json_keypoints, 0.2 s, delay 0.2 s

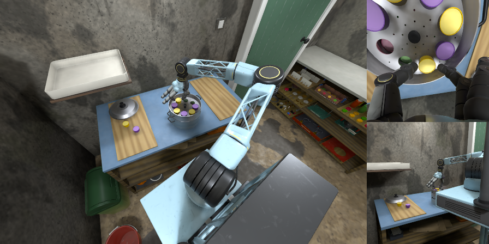R 659 -305 166, 10 10 -99, 33 93 13, 48, tips 0 -37 176, 30 119 162, 0 34 178, -30 116 164. Camera -1 157 926, 48 -37 -80, -61 -79 0
{"arm": {"points": [646.1, -316.5, 284.9, 647.1, -336.8, 161.8, 669.9, -273.1, 170.4], "thumb": [0.0, -37.2, 176.0], "index": [30.3, 119.5, 161.6], "middle": [0.0, 34.3, 178.2], "ring": [-30.3, 116.3, 164.3]}}

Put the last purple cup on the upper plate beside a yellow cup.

{"arm": {"points": [643.1, -268.4, 325.0, 640.5, -290.2, 201.7, 673.9, -226.8, 210.9], "thumb": [0.0, -38.2, 176.1], "index": [30.3, 125.2, 157.2], "middle": [0.0, 36.3, 178.2], "ring": [-30.3, 123.4, 158.6]}}
